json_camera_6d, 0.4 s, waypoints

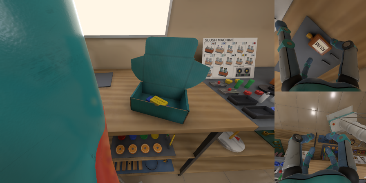R 374 217 -44, 0 82 58, -82 -33 47, 46, tips 0 -29 123, 29 0 123, 0 30 123, -30 0 123. L -480 -108 624, 1 81 58, -100 5 -5, 69, tips 0 42 123, 94 0 111, 0 -41 123, -96 0 109. Base. Head 60 35. Camera 1136, 0 -81 -58
{"right": {"position": [0.374, 0.217, -0.044], "rotation": [-0.570, 0.473, -0.671, -0.821, -0.330, 0.466], "gripper": 0.046, "thumb": [0.000, -0.029, 0.123], "index": [0.029, 0.000, 0.123], "middle": [0.000, 0.030, 0.123], "ring": [-0.030, 0.000, 0.123]}, "left": {"position": [-0.480, -0.108, 0.624], "rotation": [0.071, 0.579, -0.812, -0.997, 0.047, -0.054], "gripper": 0.069, "thumb": [0.000, 0.042, 0.123], "index": [0.094, 0.000, 0.111], "middle": [0.000, -0.041, 0.123], "ring": [-0.096, 0.000, 0.109]}, "base": [0.000, 0.000, 0.000], "head": [1.039, 0.619]}

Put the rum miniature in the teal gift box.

{"right": {"position": [0.374, 0.216, -0.044], "rotation": [-0.570, 0.473, -0.672, -0.821, -0.330, 0.465], "gripper": 0.046, "thumb": [0.000, -0.029, 0.123], "index": [0.030, 0.000, 0.123], "middle": [0.000, 0.030, 0.123], "ring": [-0.030, 0.000, 0.123]}, "left": {"position": [-0.478, -0.075, 0.647], "rotation": [0.058, 0.581, -0.812, -0.998, 0.040, -0.044], "gripper": 0.070, "thumb": [0.000, 0.042, 0.123], "index": [0.097, 0.000, 0.108], "middle": [0.000, -0.041, 0.123], "ring": [-0.096, 0.000, 0.109]}, "base": [0.000, 0.000, 0.000], "head": [1.038, 0.619]}
